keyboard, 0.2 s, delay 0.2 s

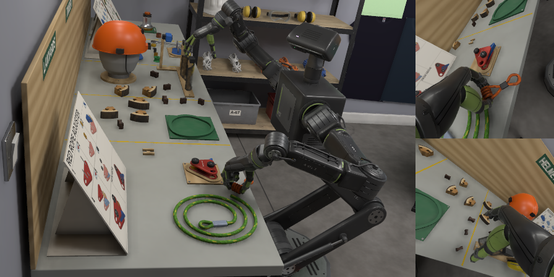R 41 578 1965, 0 100 -1, -100 0 -9, 96, tips 15 -12 123, 21 106 124, 4 106 125, -13 107 122, -28 104 102. L 186 782 1276, -1 100 3, 83 2 -56, 26, tips 16 -25 124, 24 -66 126, 7 -66 125, -10 -42 56, -22 -42 51. Base. Camera 1659, 5 44 90, 99 -12 0

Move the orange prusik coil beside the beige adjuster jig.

L> a1 f1 x15
